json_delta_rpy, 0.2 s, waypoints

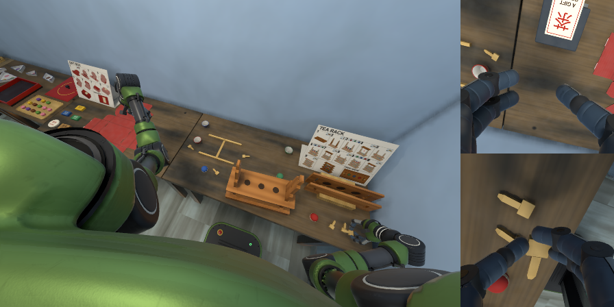R 349 -549 852, -3 5 -100, -92 -39 1, 10, tips 0 -17 145, 12 3 145, -12 18 147. L 501 672 1091, 1 -7 -100, -10 99 -7, 36, tips 0 27 145, 12 -26 147, -12 -25 146. Base. Camera 92 12 1721, 48 17 -86, 33 -94 -1

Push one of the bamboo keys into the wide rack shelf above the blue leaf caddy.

{"right": {"position": {"x": 2.1, "y": 4.4, "z": 1.8}, "rotation": {"roll": -0.4, "pitch": 0.2, "yaw": 0.0}, "grip": 0.00, "thumb": {"thumb_x": 0.0, "thumb_y": 6.3, "thumb_z": -2.1}, "index": {"index_x": 0.0, "index_y": -0.8, "index_z": -0.4}, "middle": {"middle_x": 0.0, "middle_y": -9.1, "middle_z": -3.0}}, "left": {"position": {"x": 2.5, "y": 5.6, "z": -4.8}, "rotation": {"roll": -0.3, "pitch": 0.1, "yaw": 0.0}, "thumb": {"thumb_x": 0.0, "thumb_y": 0.2, "thumb_z": 0.1}, "index": {"index_x": 0.0, "index_y": 0.3, "index_z": -0.4}, "middle": {"middle_x": 0.0, "middle_y": -0.3, "middle_z": 0.1}}, "base": {"forward": 19.9, "left": 42.6, "turn_left": 0.0}}
